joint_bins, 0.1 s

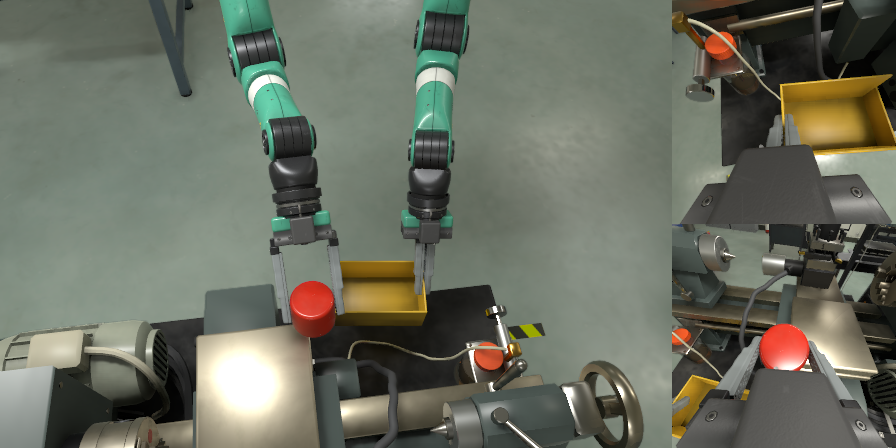R joints -9 28 83 -8 -54 8, 604 -131 1102, 84 2 -54, 3 -100 0, 64. L joints -16 25 66 -7 -52 11, 532 68 955, 64 -8 -77, -14 -99 0, 3. Torso joints 436. Base. Camera 879 -145 1816, -50 8 -86, 14 99 1

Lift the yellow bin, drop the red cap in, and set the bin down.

122 121 133 127 128 130 195 126 130 124 126 129 131 13 128 128 128 128
